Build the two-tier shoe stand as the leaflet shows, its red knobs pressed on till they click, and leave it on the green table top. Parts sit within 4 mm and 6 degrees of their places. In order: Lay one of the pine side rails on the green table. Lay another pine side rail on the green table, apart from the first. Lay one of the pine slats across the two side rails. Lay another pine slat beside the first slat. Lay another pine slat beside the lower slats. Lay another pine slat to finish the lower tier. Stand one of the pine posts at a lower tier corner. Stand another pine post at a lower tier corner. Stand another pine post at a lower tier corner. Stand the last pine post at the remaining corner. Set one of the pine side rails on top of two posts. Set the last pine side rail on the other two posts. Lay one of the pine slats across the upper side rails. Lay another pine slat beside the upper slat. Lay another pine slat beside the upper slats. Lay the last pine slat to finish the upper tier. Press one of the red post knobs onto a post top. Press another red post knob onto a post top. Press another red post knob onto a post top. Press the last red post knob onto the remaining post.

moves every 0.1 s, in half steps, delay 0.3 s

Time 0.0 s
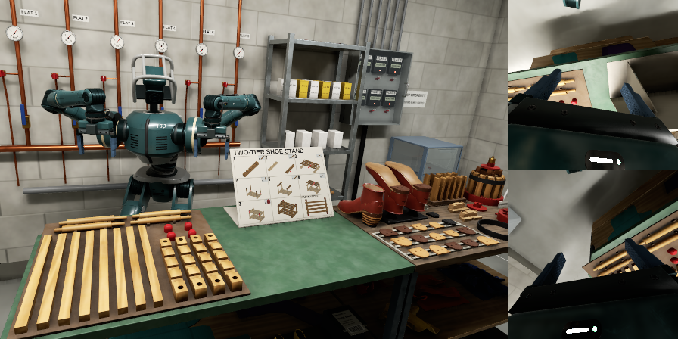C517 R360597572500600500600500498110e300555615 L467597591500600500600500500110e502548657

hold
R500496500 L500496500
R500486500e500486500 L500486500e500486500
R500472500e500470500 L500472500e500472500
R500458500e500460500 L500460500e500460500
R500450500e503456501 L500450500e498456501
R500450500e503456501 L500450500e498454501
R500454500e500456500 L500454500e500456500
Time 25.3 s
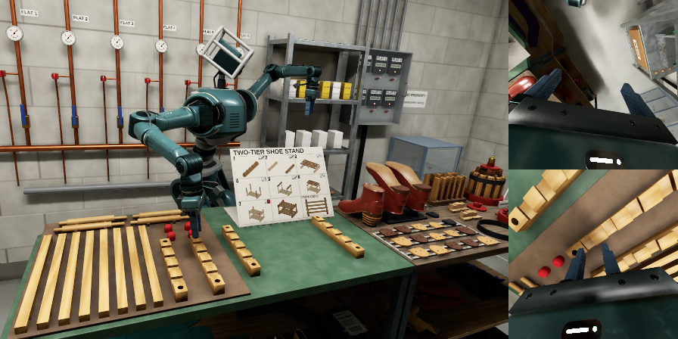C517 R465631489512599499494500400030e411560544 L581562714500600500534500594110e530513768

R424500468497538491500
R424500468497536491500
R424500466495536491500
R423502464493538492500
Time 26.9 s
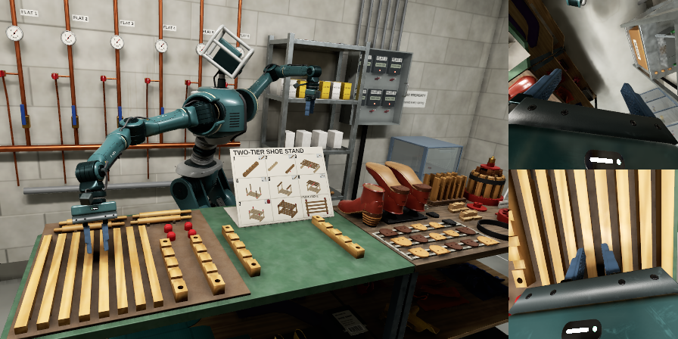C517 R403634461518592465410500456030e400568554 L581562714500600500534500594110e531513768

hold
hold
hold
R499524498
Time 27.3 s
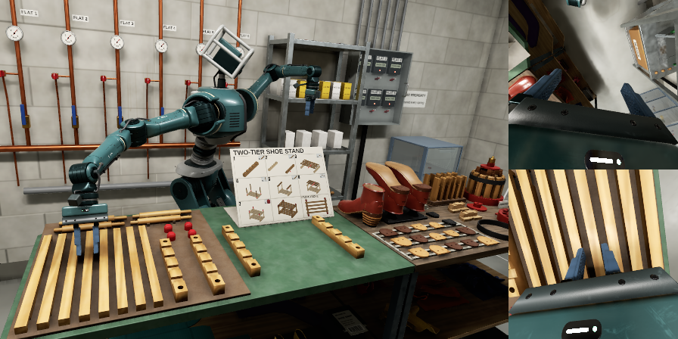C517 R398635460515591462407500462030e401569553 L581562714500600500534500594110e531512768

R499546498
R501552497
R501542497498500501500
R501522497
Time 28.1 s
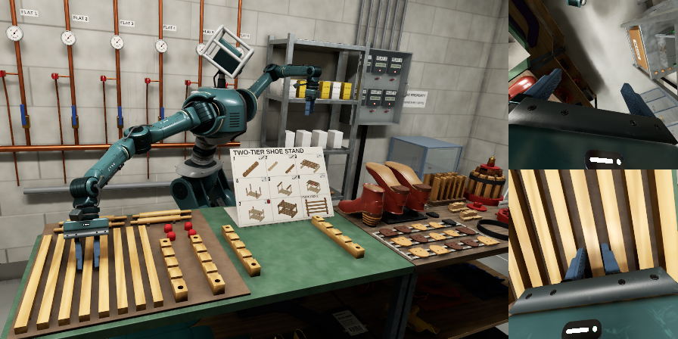C517 R398645459515591461407499462030e406575551 L581562714500600500534500594110e530512768

hold
hold
hold
hold
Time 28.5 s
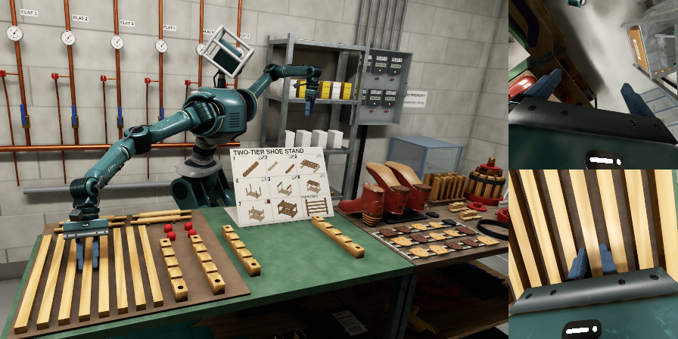C517 R398646459515591461407499462022e406575551 L581562714500600500534500594110e531512768

R500470500e485488507
R505438503e469470514
R528424510500492500500
R560430516500482500500
R589450521500474500500
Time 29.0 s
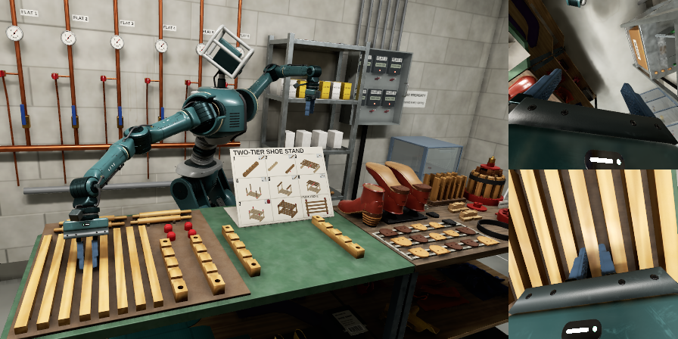C517 R398644459515591461407499462021e405574551 L581562714500600500534500594110e530513768

R605470524501470497500
R612484526501468497500e496498506
R612490526500468500500
R612494526500468500500
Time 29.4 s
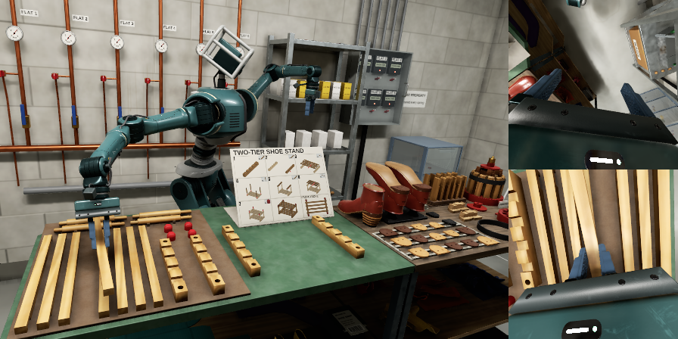C517 R409630462519591463412499452021e398566556 L581562714500600500534500594110e530513768

R613496528500466500500
R613500528499466498500
R613502528499468498500e525502475
R613504528502468499500e531502473
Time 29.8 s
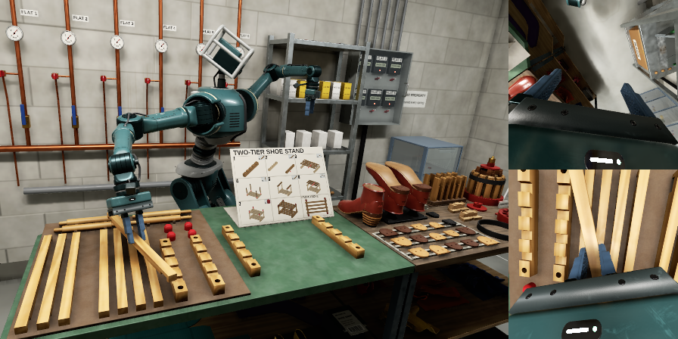C517 R432627467527591468425499434021e398564555 L581562714500600500534500594110e530512768

R613502528500466500500e536500469
R611504529500466500500e540494468
R612502526500468500500e547492465
R610504527500468500500e553490463
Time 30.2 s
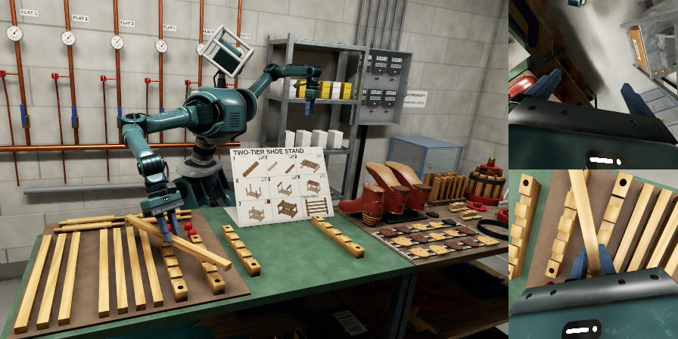C517 R456628473534591476443500418021e403564551 L581562714500600500534500594110e531512768

R613502528499468498500e560490463
R611502529500468500500
R610500527500468500500
R608504527500468500500
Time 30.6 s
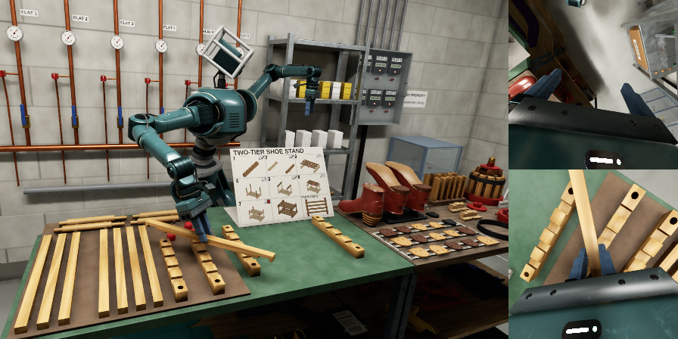C517 R477629478538591484462500408021e412562544 L581562714500600500534500594110e530513768

R611504529499468498500
R609504529500468500500
R608502527500466500500
R610502527500466500500
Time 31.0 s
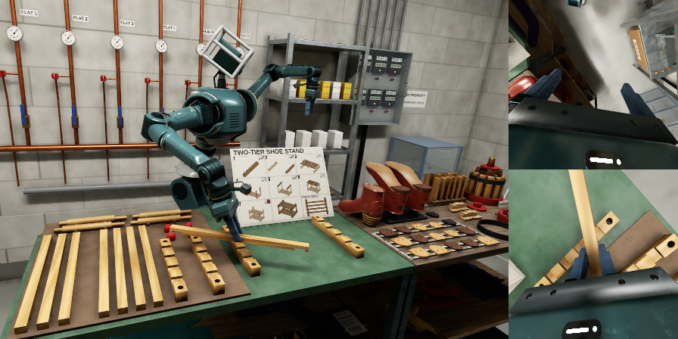C517 R503629484541591495487500401021e427559537 L581562714500600500534500594110e530513768

R609504529500468500500e609498493
R608502527500470500500e612500501
R603504525499470498500
R585516520500474500500
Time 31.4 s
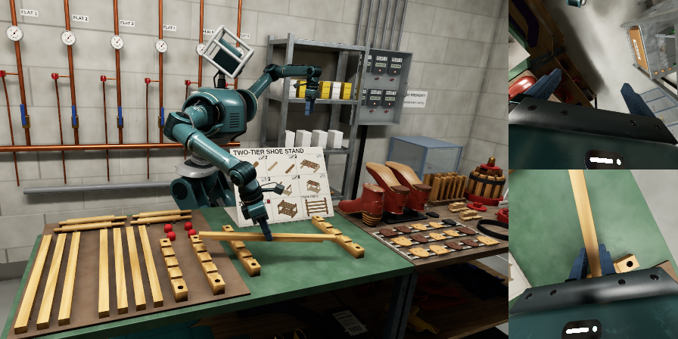C517 R526630490541591505512500401021e448557533 L581562714500600500534500594110e530513768

R564530517500480500500
R537536509
R514532504499496498500
R502520499
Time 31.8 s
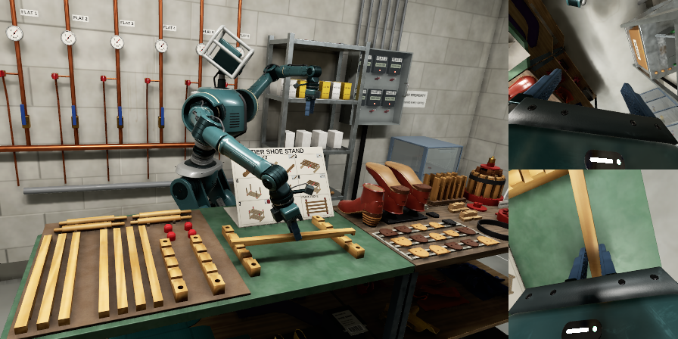C517 R547632496539591514533501405021e471559535 L581562714500600500534500594110e530513768

R500510500
hold
R500502500
hold
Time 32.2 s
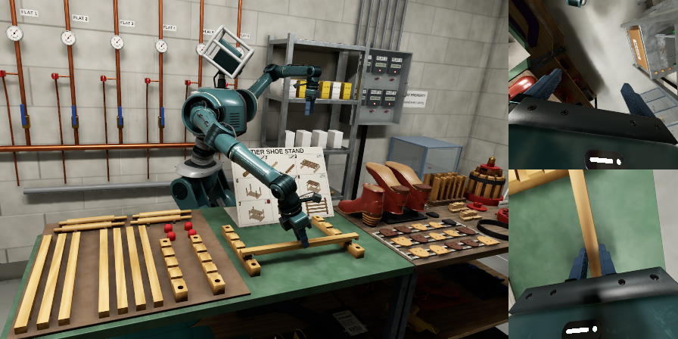C517 R551639497539591516537500407021e478565537 L581562714500600500534500594110e530513768

hold
R502510499
R501522497
R501528497
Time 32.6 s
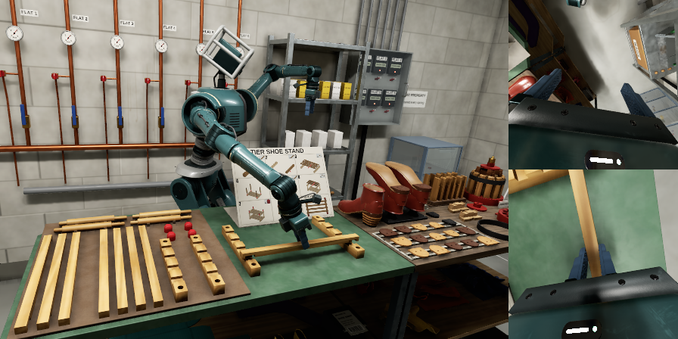C517 R551639497539591516537500407021e479565537 L581562714500600500534500594110e530513768

R500526500
R500516500
hold
hold
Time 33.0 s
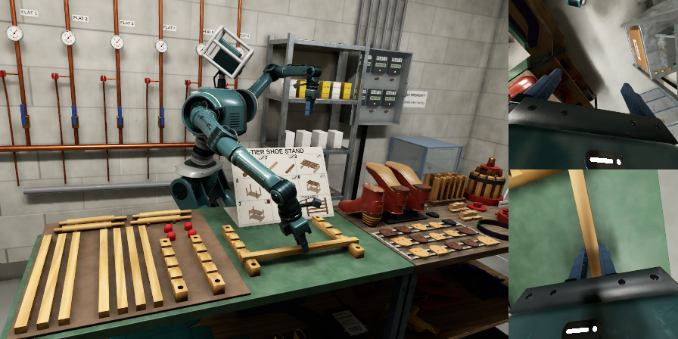C517 R552642497539591516537500407021e481568539 L581562714500600500534500594110e530513768

hold
R500500500
hold
hold
hold
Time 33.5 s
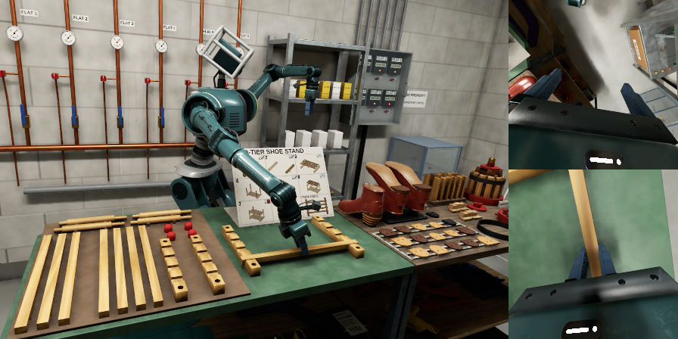C517 R552644497539591516537500407021e482569539 L581562714500600500534500594110e530513768

R500502500500500500513
hold
hold
hold
R500490500
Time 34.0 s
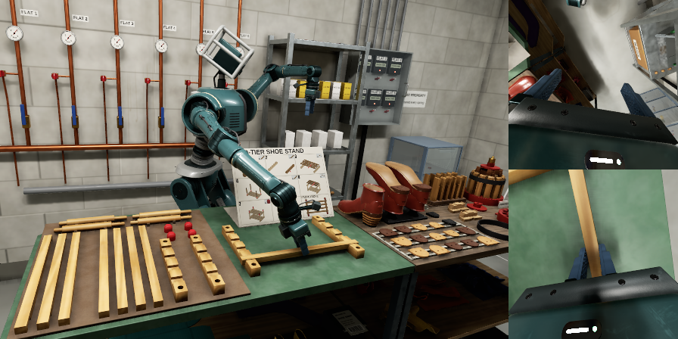C517 R552645497539591516537500407025e482569539 L581562714500600500534500594110e530513768

R500466500
R500450500
R500450500
R500464500
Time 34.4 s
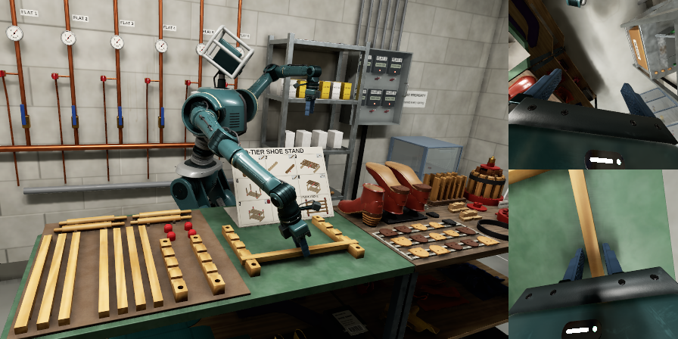C517 R552644497539591516537500407034e481569539 L581562714500600500534500594110e530513768

R498482501
hold
R500500500
hold
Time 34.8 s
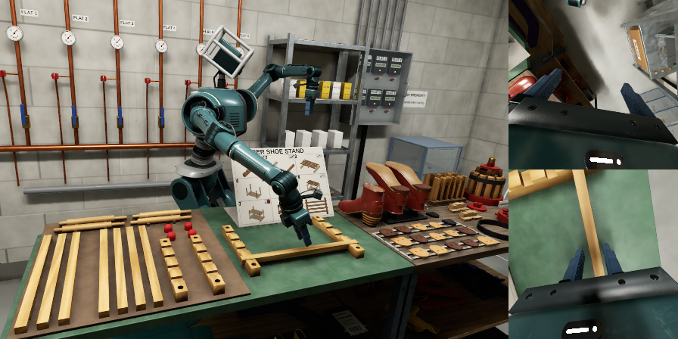C517 R552635497539591516537500407034e478563537 L581562714500600500534500594110e530513768

hold
B499499500
B493493501
B484485501
B474477502
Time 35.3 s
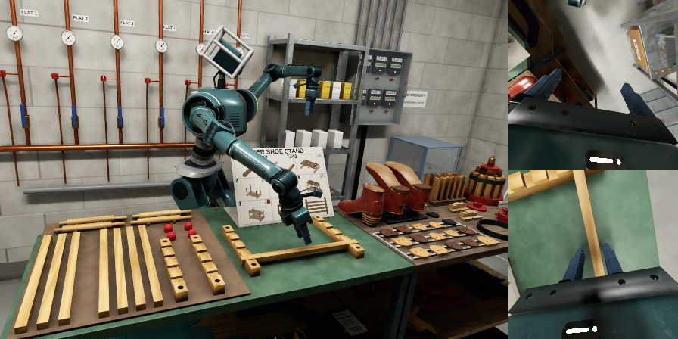C517 R552634497539591516537500407034e477563537 L581562714500600500534500594110e530513768

R495500497500500500500 B468472502
B466469502
B467469502
B470472502
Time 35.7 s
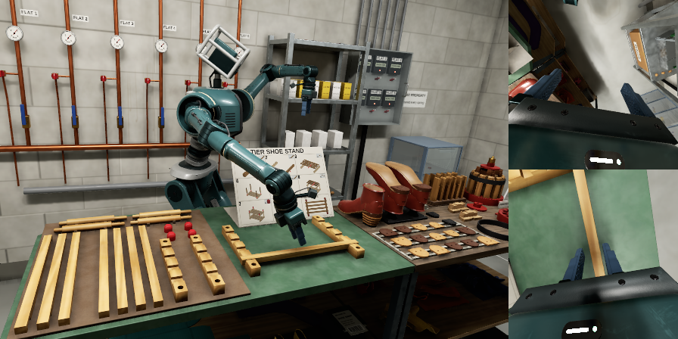C517 R545634494539591516537500407034e471563534 L574562711500600500533500594110e523513766

B477479502
B486488501
hold
hold
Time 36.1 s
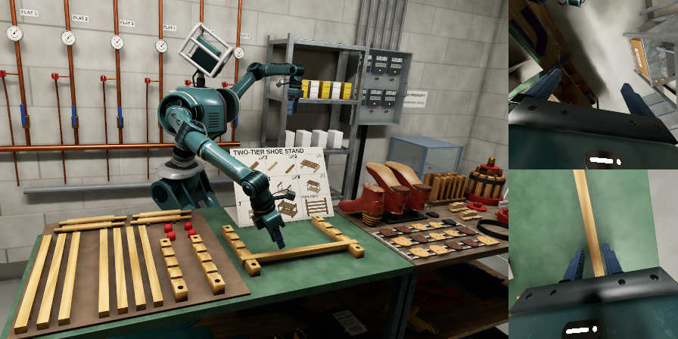C517 R528634487539591516538500408034e454563527 L556562704500600500533500595110e505513759

R503500501
hold
hold
hold
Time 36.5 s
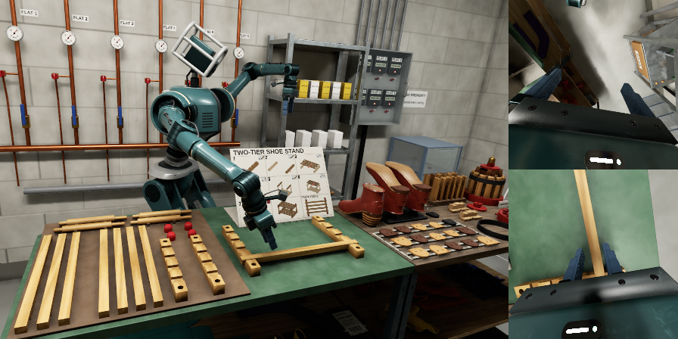C517 R525634486539591516538500408034e450563525 L552562703500600500532500595110e500513757

hold
R472496492500508500497
R442492485500516500497
R414490476500526500500
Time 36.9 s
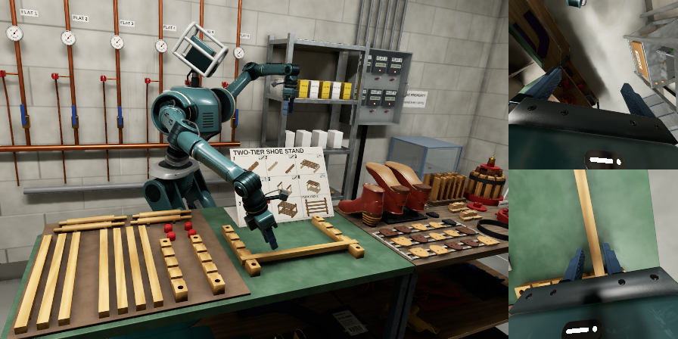C517 R525634486539591516538500408034e450563525 L552562703500600500532500595110e501513757

R403492475500530500500
R394496474500532500500
R393496474500532500500
R392496473502532499500
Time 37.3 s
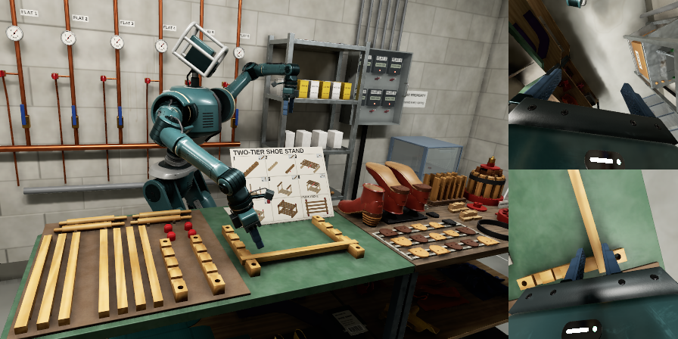C517 R512633482540591511525500403031e438559522 L552562703500600500533500595110e501513757

R394496472502530499500
R394496472500530500500
R394496472501532502500
R394494472501532502500
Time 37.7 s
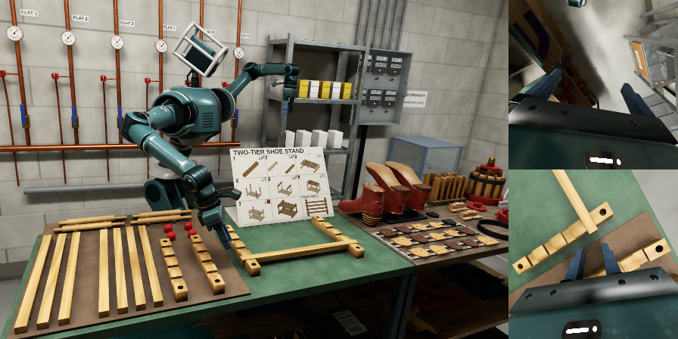C517 R490632477542591501502500400031e414558521 L552562703500600500532500595110e501513757

R394496472500532500500
R392496473500532500500e429514534
R392498473500530500500e437518533
R392498473500530500500
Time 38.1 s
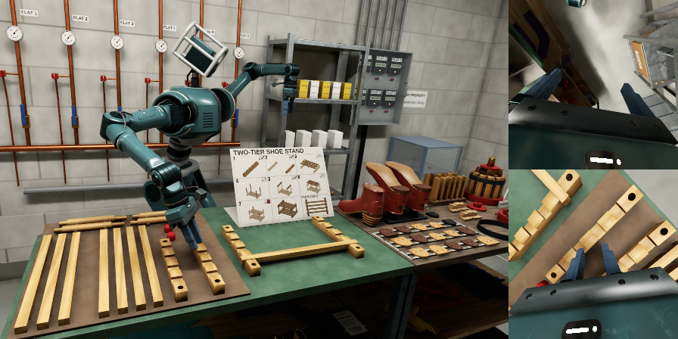C517 R468631471541591492480500402031e396559526 L552562703500600500532500595110e501513757

R392500473500532500500
R392502473501532502500
R392504473501532502500e465506526
R392506473500532500500e468508525
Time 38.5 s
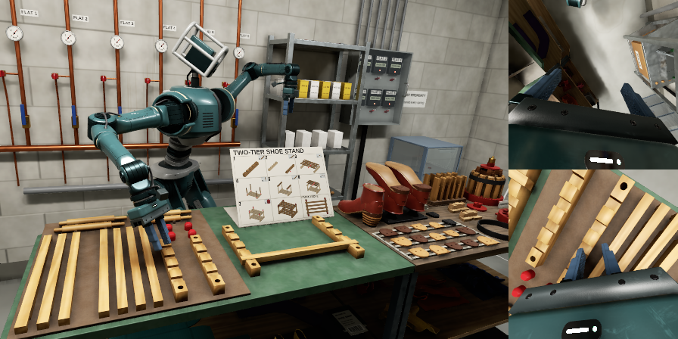C517 R445630465538591482458500409031e382562533 L552562703500600500533500595110e501513757

R392508473500532500500e472508524
R392508473500532500500e478506518
R390510473500532500500e481506519
R390510473500532500500e487506513
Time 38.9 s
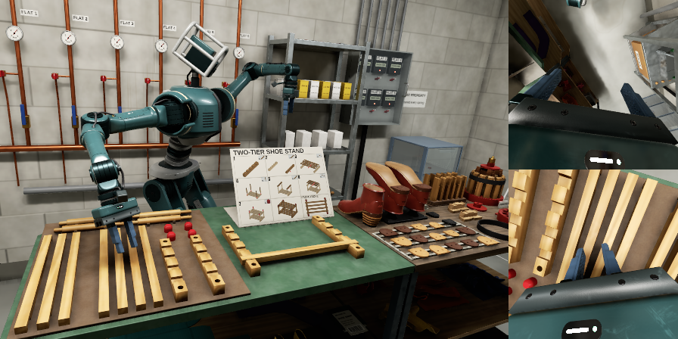C517 R422631460533591474438500421031e374563539 L552562703500600500533500595110e501513757

R390510473500532500500e492506509
R392510473501530502500e501508502
R394508474499530503500e503510497
R406508476498528501500
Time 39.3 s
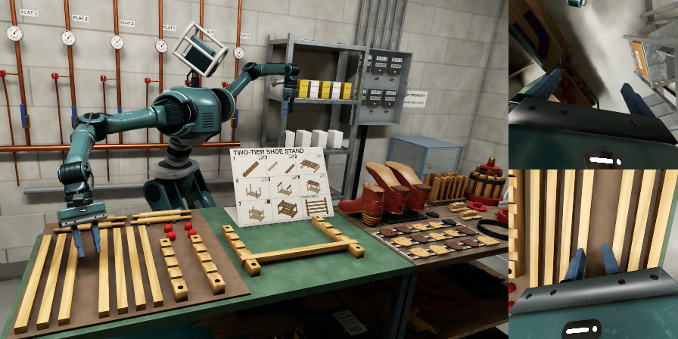C517 R399633454526591468422500438031e370564543 L552562703500600500533500595110e501513757

R418508481500524500500
R441504486500518500500
R459502490501512502500
R477502493
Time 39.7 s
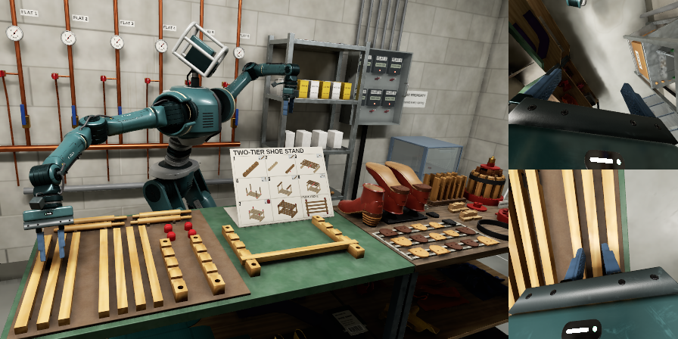C517 R378634449519591463411500455031e370566543 L552562703500600500532500595110e501513757

R490502495500504500500
hold
R498500501
hold
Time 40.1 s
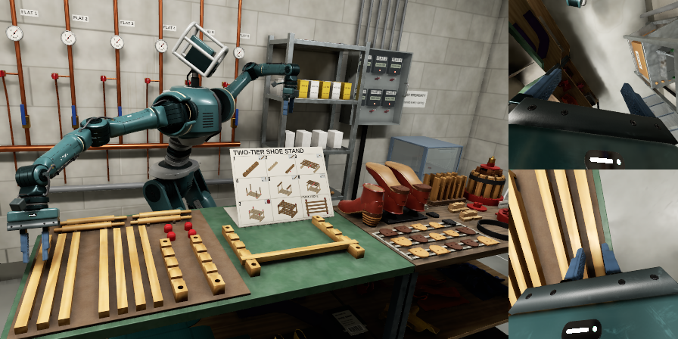C517 R371635447516591462408500462031e373568541 L552562703500600500532500595110e501513757

hold
R500524500
R500546500498500501500
R499552498
R500542500
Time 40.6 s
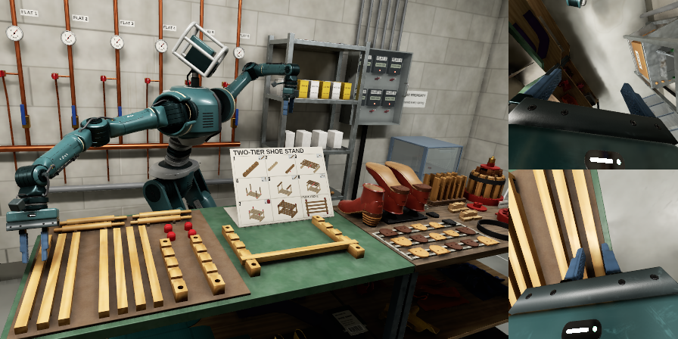C517 R370635447515591462407500463031e373568540 L552562703500600500532500595110e501513757

R500524500
hold
hold
R500500500500500500469
